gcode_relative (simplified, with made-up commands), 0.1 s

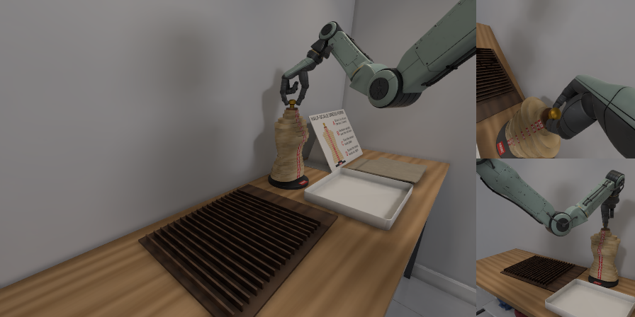R 648 -314 353, 0 0 -100, 94 34 0, 12, tips 20 35 148, 21 80 150, 8 52 84, -13 49 74. Camera 285 552 416, 57 -76 -31, -81 -59 -2

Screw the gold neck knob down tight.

G91 G1 X0.0 Y0.0 Z0.0 A0.0 B0.0 C0.0 S0.0
